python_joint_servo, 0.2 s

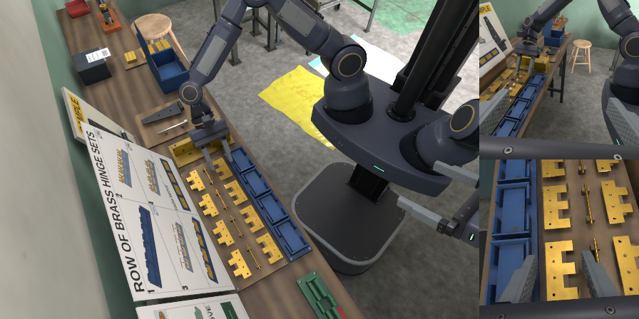R joints 36 38 12 90 18 52 68, 506 -291 46, 19 61 -77, 95 -30 0, 50. L joints 30 13 13 101 45 93 58, 383 174 301, -8 -95 -29, -99 9 -4, 110. Torso joints 521. Base. Camera 809 158 824, -37 -44 -82, -71 71 -6
right.servo_j([0.625, 0.656, 0.204, 1.570, 0.321, 0.915, 1.179])
right.gripper.move(0.050)
left.servo_j([0.531, 0.222, 0.220, 1.756, 0.782, 1.620, 1.009])
left.gripper.move(0.110)
torso.move(0.521)
base.move(0.000, 0.000, 0.000)

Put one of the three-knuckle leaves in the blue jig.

right.servo_j([0.649, 0.683, 0.226, 1.570, 0.312, 0.891, 1.165])
